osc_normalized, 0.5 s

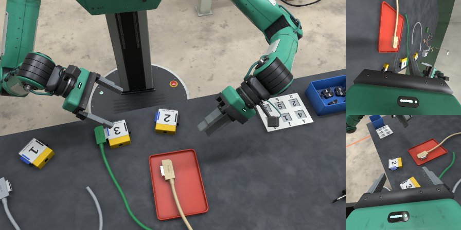R 526 -55 149, 22 78 -59, 96 -28 0, 103. L 635 180 153, 26 -77 -58, 3 -59 80, 31. Camera 1010 32 846, -53 8 -85, 15 99 0

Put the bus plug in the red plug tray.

done
